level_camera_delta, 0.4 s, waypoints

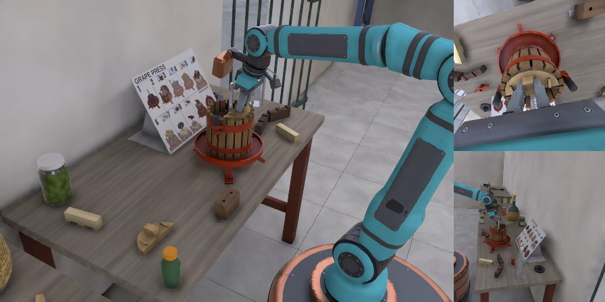R 71 613 1197, -21 97 12, -49 0 -87, 21. Camera 837, 2 55 84, 100 -4 0

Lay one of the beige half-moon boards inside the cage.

R500512500500500500479
